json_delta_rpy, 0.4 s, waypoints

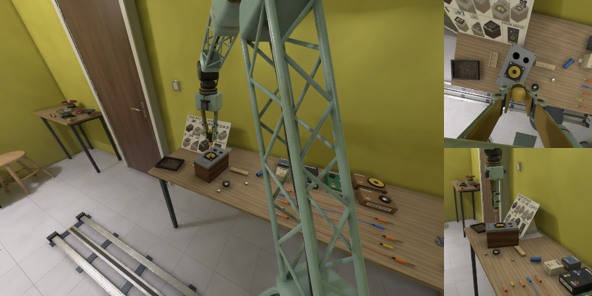R 792 -71 317, 0 0 -100, -70 -71 0, 31. Base. Head -24 32. Camera 62 174 722, 77 -34 -54, -40 -92 0

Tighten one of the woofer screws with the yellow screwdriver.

{"arm": {"position": {"x": 1.0, "y": 1.1, "z": 0.5}, "rotation": {"roll": -0.4, "pitch": -0.2, "yaw": 37.1}, "grip": 0.13}, "base": {"forward": -0.1, "left": 0.0, "turn_left": 0.0}}
